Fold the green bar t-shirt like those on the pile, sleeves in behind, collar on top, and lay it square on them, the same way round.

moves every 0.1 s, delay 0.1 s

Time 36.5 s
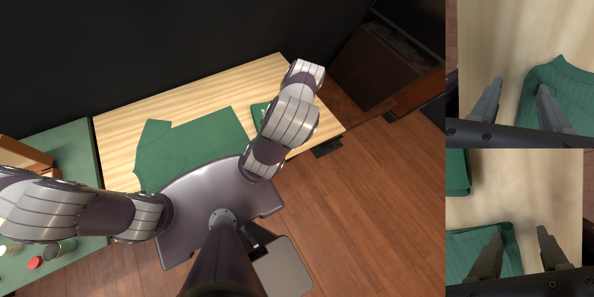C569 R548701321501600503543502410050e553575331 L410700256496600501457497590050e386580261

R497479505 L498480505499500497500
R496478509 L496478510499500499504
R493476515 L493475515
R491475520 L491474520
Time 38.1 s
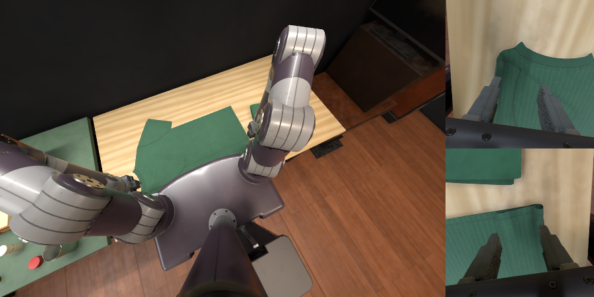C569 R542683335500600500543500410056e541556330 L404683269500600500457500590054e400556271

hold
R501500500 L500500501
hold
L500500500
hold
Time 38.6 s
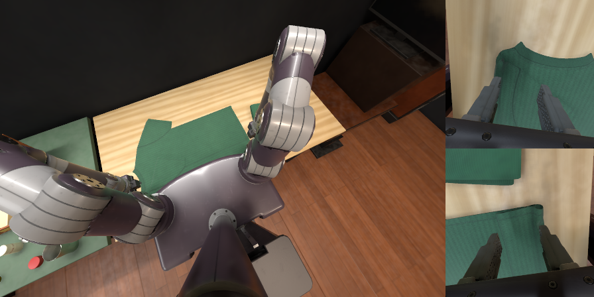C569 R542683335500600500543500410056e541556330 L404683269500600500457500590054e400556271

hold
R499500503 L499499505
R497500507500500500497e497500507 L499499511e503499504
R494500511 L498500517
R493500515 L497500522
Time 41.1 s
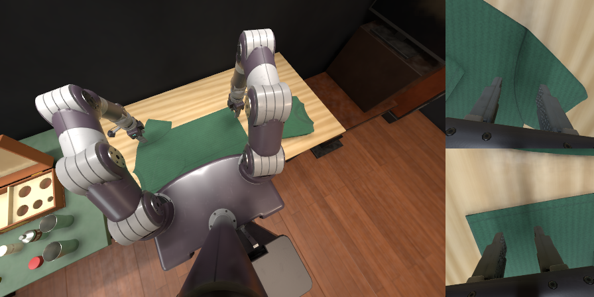C569 R518690382500600499543499410042e523570351 L391689343500600500457500590051e411575308

R490509519 L495509533
R491510518 L494510531
R492512517 L494512530
R492514515 L495515528
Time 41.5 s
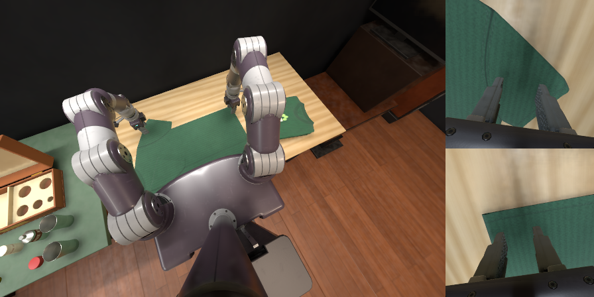C569 R514694391500600499543500410039e520578355 L388693358500600500457501590048e411587314

R494515512 L495517524
R495515510 L495517519
R496512507e495507520 L497515514e500523503
R498509504 L498512509
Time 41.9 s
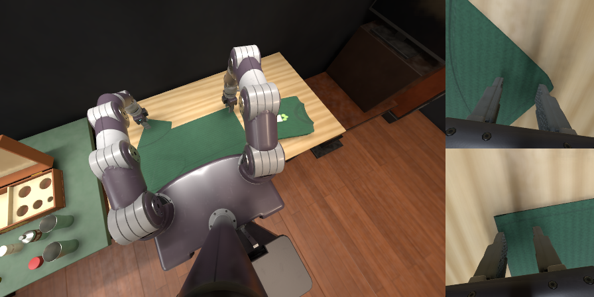C569 R511701397500600499543500410039e519586358 L386700369500600500457501590048e412604317

R499507500 L499508504
L499502502
hold
hold
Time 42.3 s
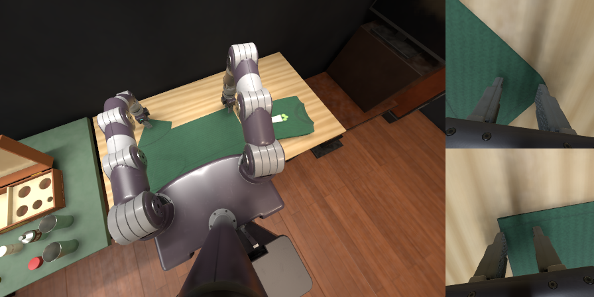C569 R511704398500600500543500410039e518587362 L386704372500600500457500590048e412610318

hold
hold
hold
hold
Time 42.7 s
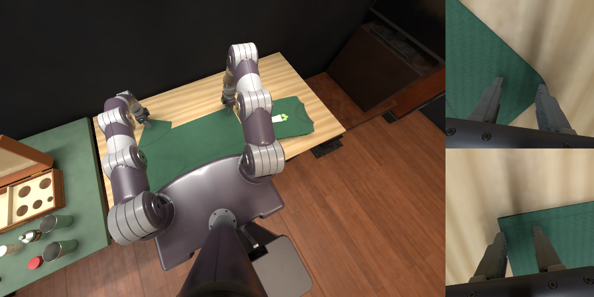C569 R510704399500600500543500410039e518587363 L386704372500600500457500590048e412610318

hold
R500500500 L500501498
R500503500 L500503498
R501505500 L500504498
R501505500 L501505499
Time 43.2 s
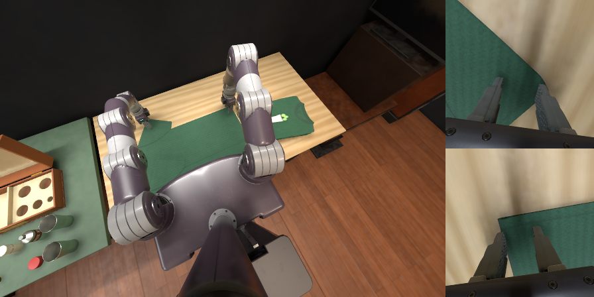C569 R510705399500600500543500410039e518587363 L385705372500600500457500590048e411611318

R501506500 L501505498
R501506500 L501505498
R501505500 L500504498
R501503500500500500497 L500503499
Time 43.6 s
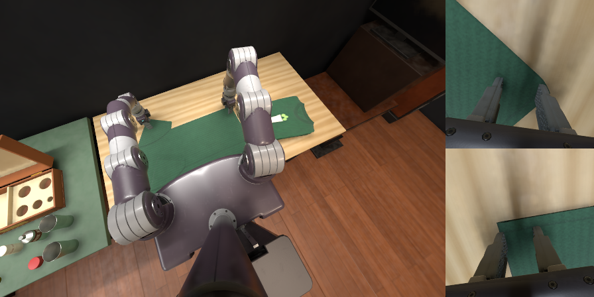C569 R511708399500600500543500410039e518590364 L385707372500600500457500590048e412614318

R501502500500500500509
R500502500 L501502498
hold
hold
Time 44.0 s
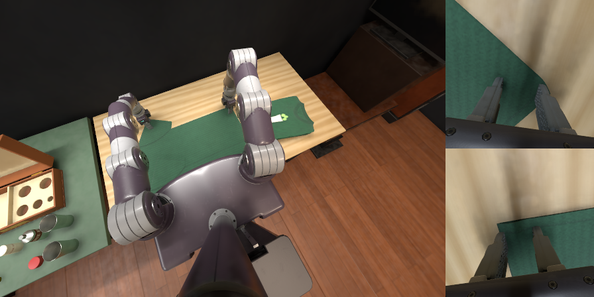C569 R511708400500600500543500410038e518591364 L385708372500600500457500590048e412616318

hold
hold
R501502499501500500494 L501502498500500500492
R501502498501500500490 L501502496500500500490
R501502497 L502502495
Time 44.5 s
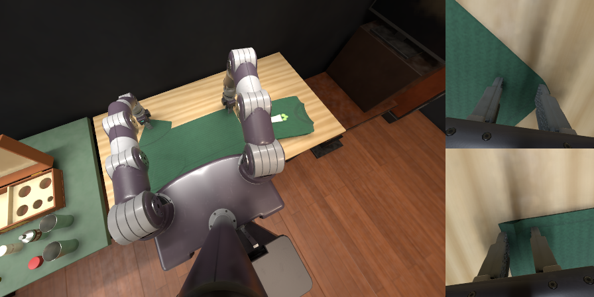C569 R511708400500600500543500410029e518591364 L385708372500600500457500590048e412615318

R501502497500500500496 L502502495
R501502496 L502502495
R501502496500500500495 L502502495
R502502496 L502502495500500500490
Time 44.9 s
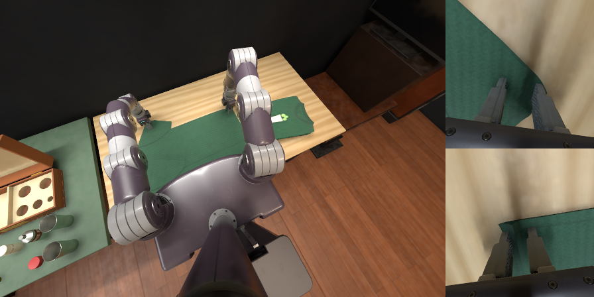C569 R511708399500600500543500410020e518591364 L386708371500600500457500590038e411613318

R501502497500500500496 L502502495500500500490
R501502496 L502502496500500500490
R501502497500500500496 L502502495499500500490
R502502496 L502502495499500500496
